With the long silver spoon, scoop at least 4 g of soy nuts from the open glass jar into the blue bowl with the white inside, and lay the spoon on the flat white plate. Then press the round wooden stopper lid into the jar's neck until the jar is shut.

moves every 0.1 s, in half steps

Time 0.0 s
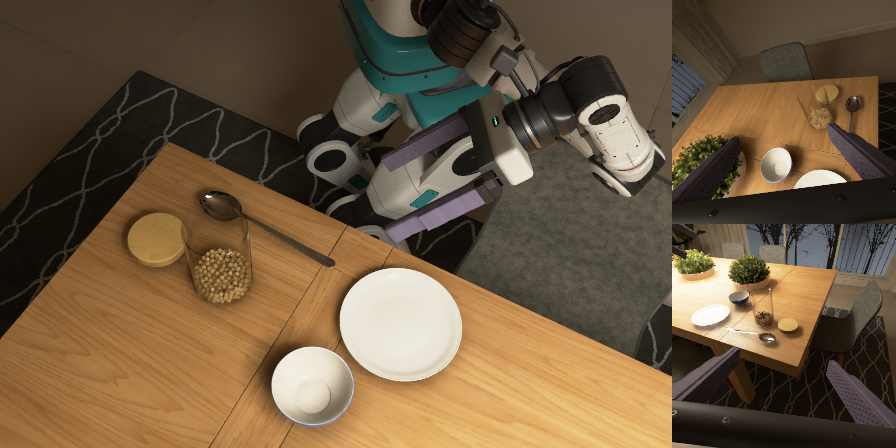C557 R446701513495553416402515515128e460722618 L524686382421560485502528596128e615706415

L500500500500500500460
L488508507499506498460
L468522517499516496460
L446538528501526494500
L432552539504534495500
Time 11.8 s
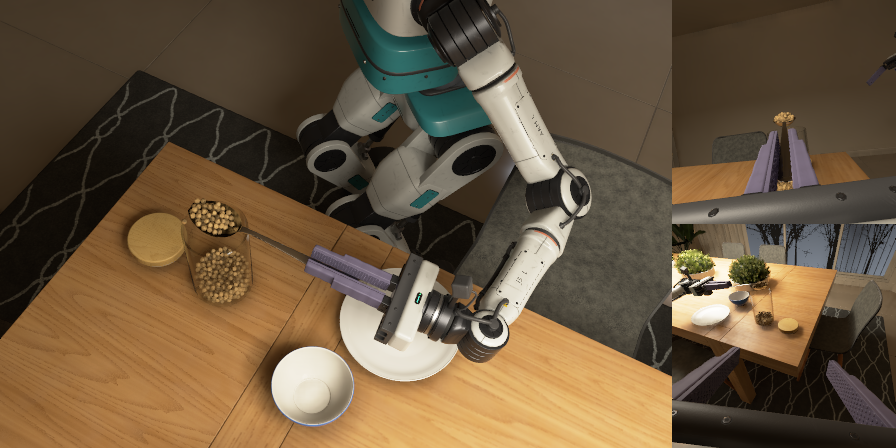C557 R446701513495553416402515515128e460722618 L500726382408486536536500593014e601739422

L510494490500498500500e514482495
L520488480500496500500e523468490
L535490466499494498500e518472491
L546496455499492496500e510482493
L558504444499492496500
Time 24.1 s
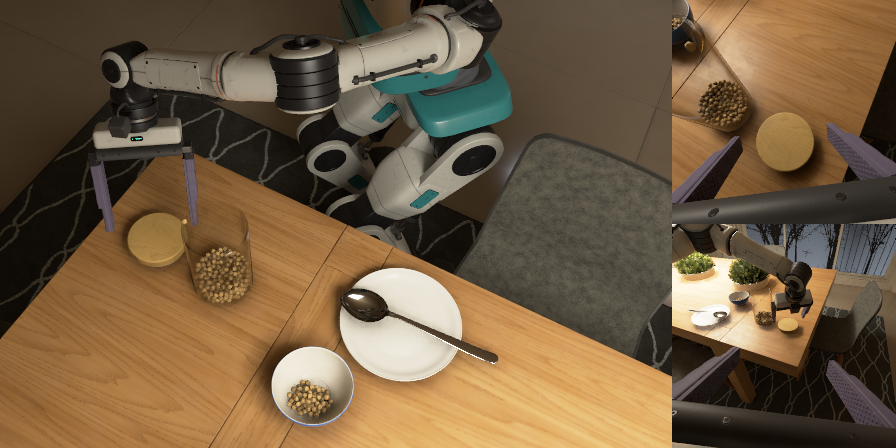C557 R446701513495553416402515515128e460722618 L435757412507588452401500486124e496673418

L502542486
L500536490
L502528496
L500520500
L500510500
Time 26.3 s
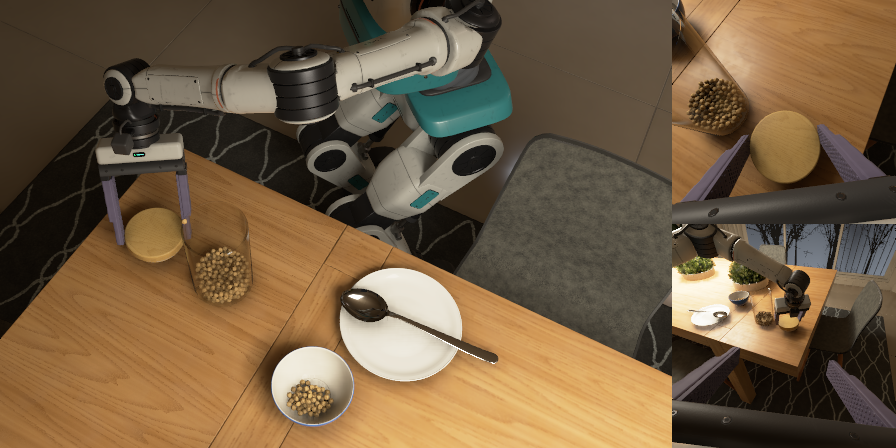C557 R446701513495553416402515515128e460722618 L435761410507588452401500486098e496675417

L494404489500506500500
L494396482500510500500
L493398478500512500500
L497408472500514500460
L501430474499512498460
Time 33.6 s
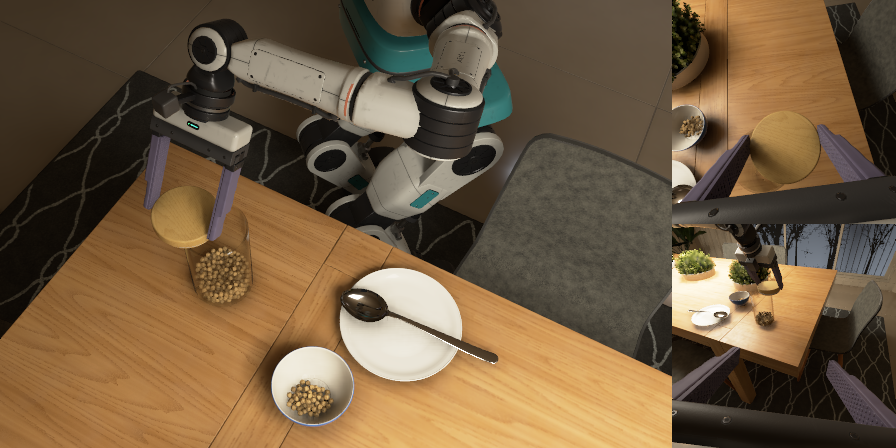C557 R446701513495553416402515515128e460722618 L455725394476587458413499549097e538662394

L552500496500536497500
L540500497499528498500
L529500498500516500500
L513500500502508499500
L503500500
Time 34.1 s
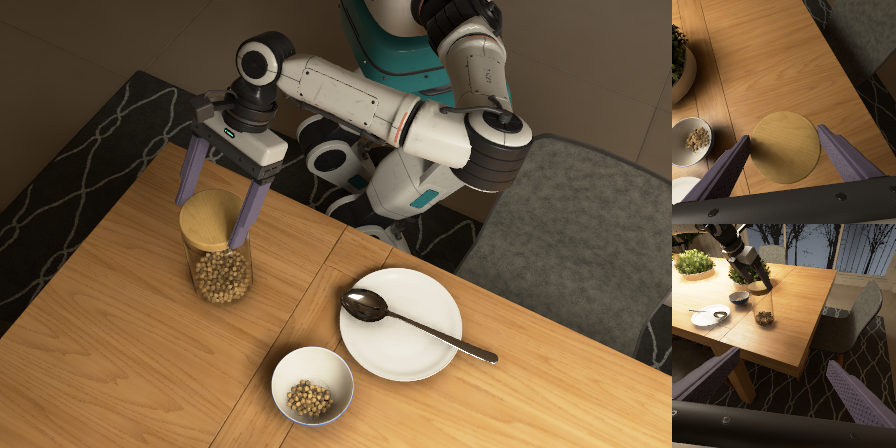C557 R446701513495553416402515515128e460722618 L463725394469588464424500565097e553670389

hold
hold
L500504500
L499506498
L499508498
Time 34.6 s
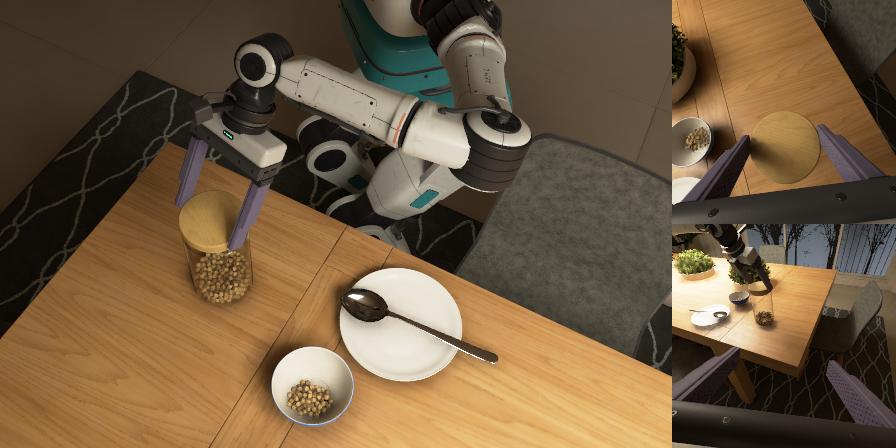C557 R446701513495553416402515515128e460722618 L462725393469588463424500565097e553670389

L500510500
L501512502
L500514500
L500516500
L500516500498500501500
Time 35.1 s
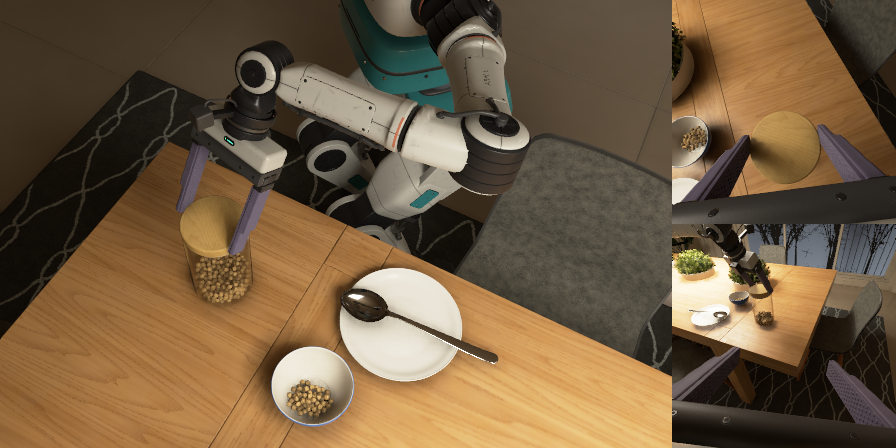C557 R446701513495553416402515515128e460722618 L463728393468587463424500564097e553671389

L500518500
L500522500
L500522500
hold
L500516500
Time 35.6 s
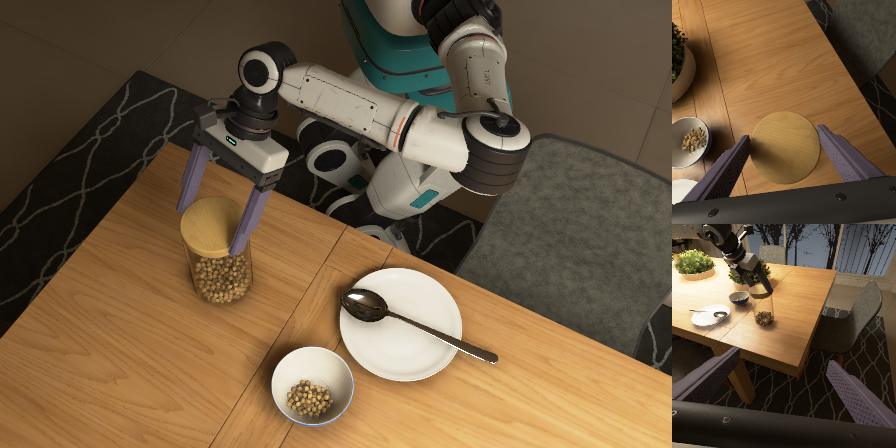C557 R446701513495553415402515515128e460722618 L463729393468586461423500564097e553672389

L500510500
hold
hold
L500506500503500498531
L500502500
hold
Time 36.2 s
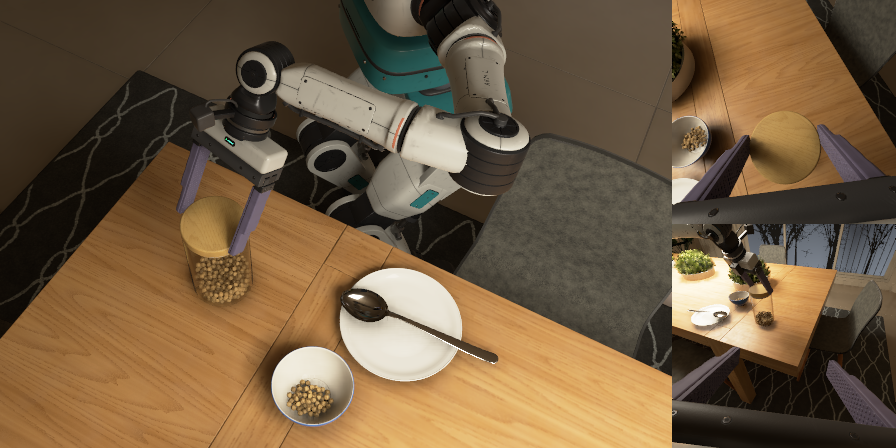C557 R446701513495553416402515515128e460722618 L463729393469587463423500564103e553671389

L501498502
L504480505
L508460511e506482505
L518444524
L527436535
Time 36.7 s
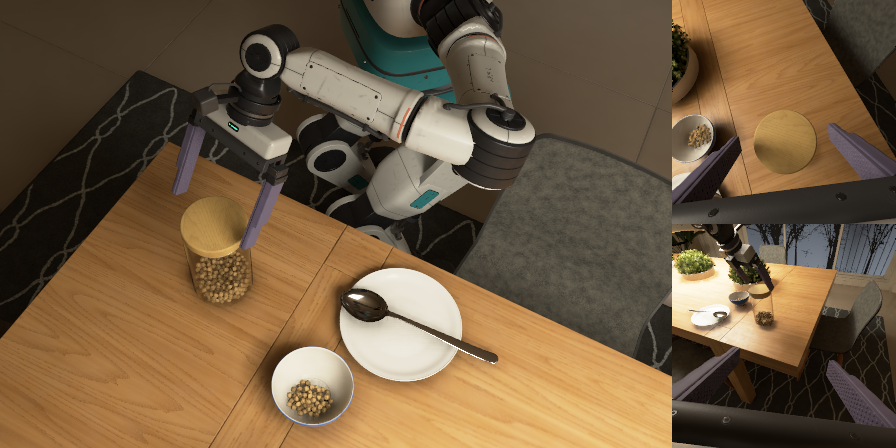C557 R446701513495553416402515515128e459722618 L464723395469588463423500564128e554669390

L532438539
L532446536
L525460529
L516474518
L507488510
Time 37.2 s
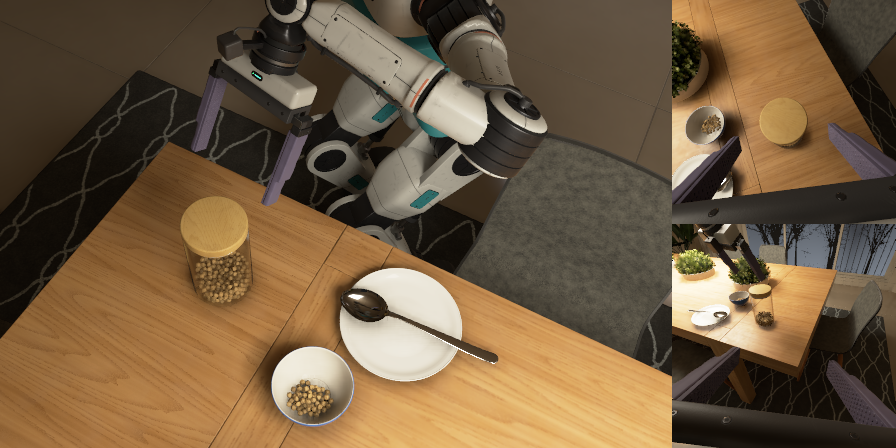C557 R446701513495553416402515515128e459722618 L472708405469587463424500564128e556665391

hold
hold
hold
hold
hold
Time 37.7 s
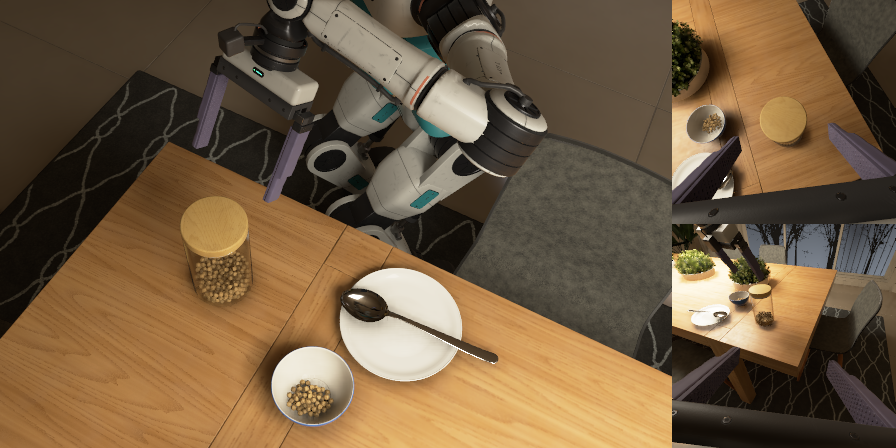C557 R446701513495553416402515515128e459722618 L472708405469588463423500564128e556664391

hold
hold
hold
hold
hold
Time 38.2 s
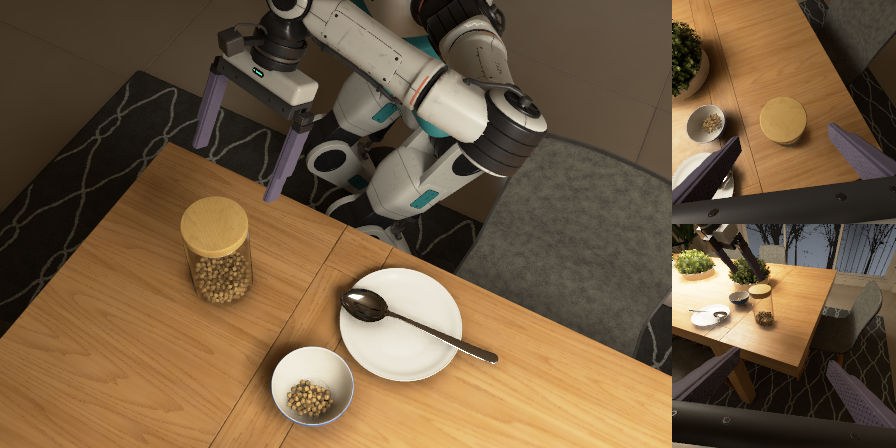C557 R446701513495553416402515515128e459722618 L472708405469588463423500564128e556664391

done
